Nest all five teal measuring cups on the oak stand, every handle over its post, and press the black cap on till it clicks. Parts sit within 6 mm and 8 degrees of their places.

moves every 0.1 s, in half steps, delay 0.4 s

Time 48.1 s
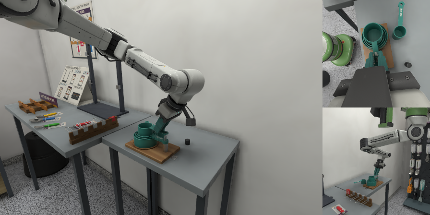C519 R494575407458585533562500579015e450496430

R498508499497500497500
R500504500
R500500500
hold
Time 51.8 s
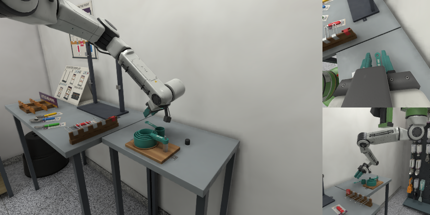C519 R480577455452565559577500564032e442487434

R500532500
R500540500
R500538500
R501530498500500500493
R500516500
R500508500
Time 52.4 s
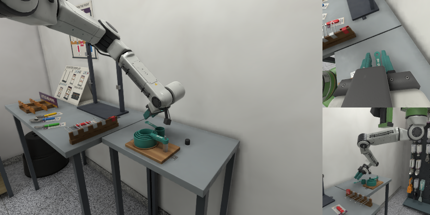C519 R480581456452565558577500564032e442489434

hold
hold
R500498500500500500475
hold
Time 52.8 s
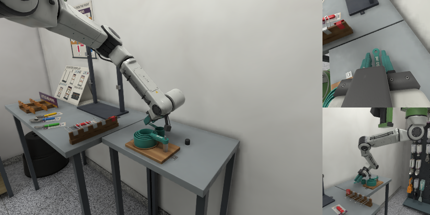C519 R480587456451565558577500564032e444494432

hold
hold
hold
hold
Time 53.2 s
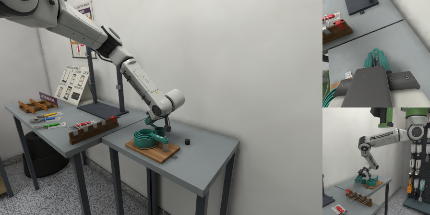C519 R480588456451565558577500564016e444494432

R498490499
R499476497
R500452496498494499500e482474510
R501430492497486497500
R502418486495470496500
R504422476495456496500
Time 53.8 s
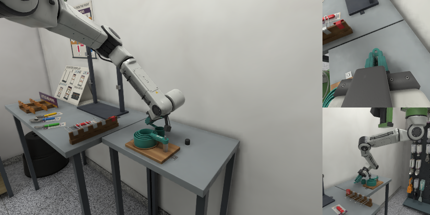C519 R480587456451565558577500564015e444494432

R505446469494446493500e511480500
R504470467495442491500e516488498
R507488466495440491500e517496497
R507496466495440491500e514496498
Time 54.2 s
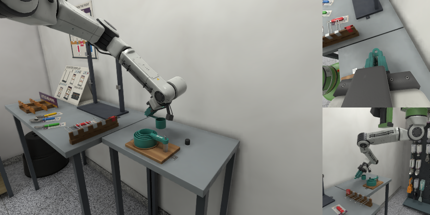C519 R481574454447567552570500572015e441486435

R508500464497440492500e514494498
R508500464500440491500e504494500
R509500465500442491500
R509500465501442494500
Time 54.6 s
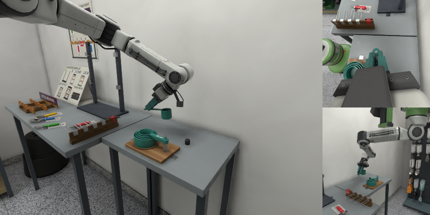C519 R482566447435572525535500594015e444484434

R509500465501442494500
R509500465502440495500e482496505
R509500465502440496500
R511500466501442498500
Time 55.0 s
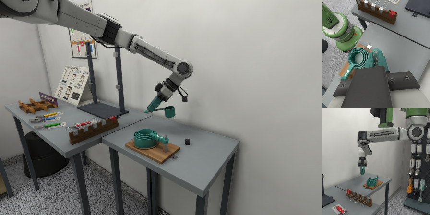C519 R483566440436576495492500600015e445483434

R513498466501442498500
R513498466500440500500
R513500466498440499500
R513500466498442499500
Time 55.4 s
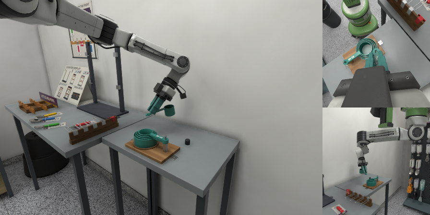C519 R486566432446579470451499587015e441483435

R513498466497442501500
R514498469496440500500
R514498469496440500500
R514498469493440501500
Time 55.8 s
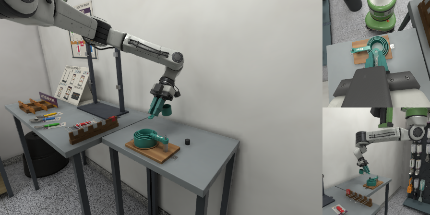C519 R488566425464579450418500558015e433484436

R513498471493442501500
R514500473492442499500e432516491
R515498472492442499500e424512488
R513498471493440497500e423508485
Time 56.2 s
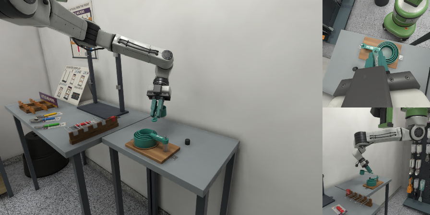C519 R491566418489577438402500518015e422485437

R512498473491440496500
R512498474492442494500
R512500474492444494500
R511500476492446494500e449486486
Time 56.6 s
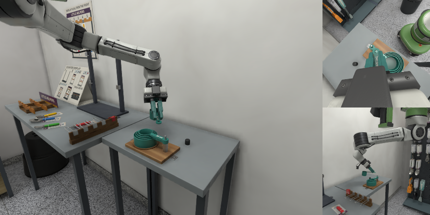C519 R495566412517573434403500475015e408488435

R508502482494458495500e461504485
R505504489497474497500e470520484
R502512495499486497500
R501518498
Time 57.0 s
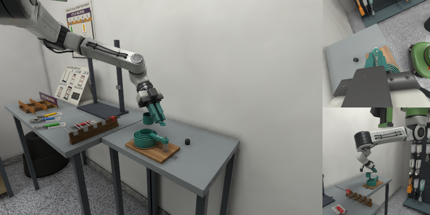C519 R497566406546569444422500437015e394487432

R501512498
R500506500
hold
hold
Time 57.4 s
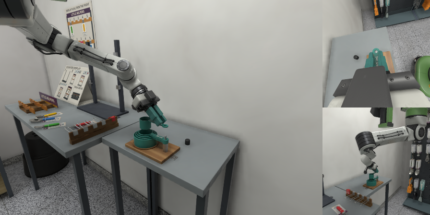C519 R498567403559565453438500421015e387489429

hold
hold
hold
R500500500
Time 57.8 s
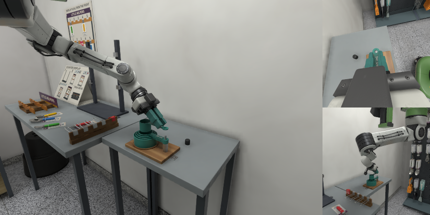C519 R498569403560565453438500421015e387490429

R500504500500498500500
R500512500
R500518500
R500522500
R500522500
R500522500
R500522500
R500520500497500497500
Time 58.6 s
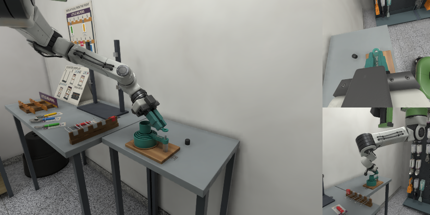C519 R498572403560565454439500421015e388492429

R500516500496500494500
hold
R500502500
hold
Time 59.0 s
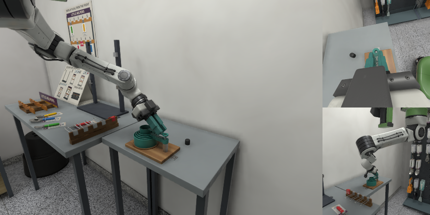C519 R498577403560565454439500421015e389495428

hold
hold
R498500499500500500517
hold
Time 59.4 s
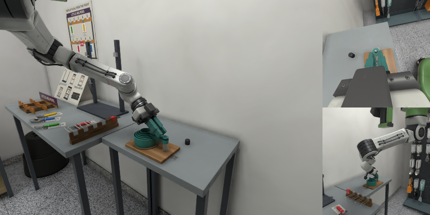C519 R498579404562563453439500421015e388499427

hold
hold
hold
hold
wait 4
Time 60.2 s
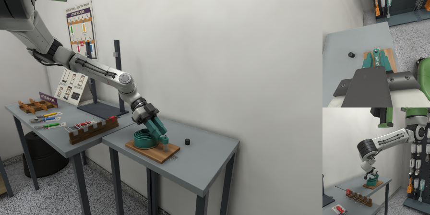C519 R498579404562563453439500421030e388499427

R502490501500500500506
R505478502e497492501
R521466512
R543464522
R574476540501500503500
R597494553
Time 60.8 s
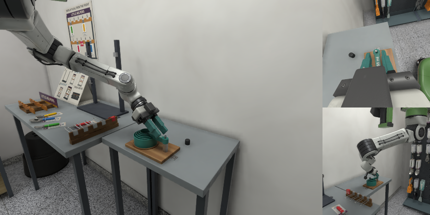C519 R499578404562563453439500421032e388499427

R602516555502502501500e601536515
R590534549504502502500e592544504
R560544533
R532544517
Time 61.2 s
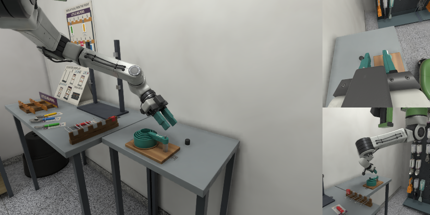C519 R510572410561564453439500421038e395496430

R510530507500498500500
R503514503
hold
hold
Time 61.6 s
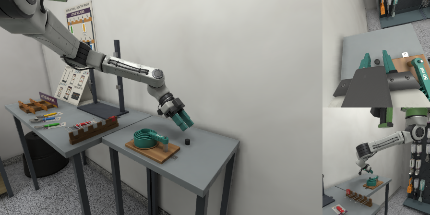C519 R526579419560565453438500422038e414504432

hold
hold
hold
R500510500
R498522499
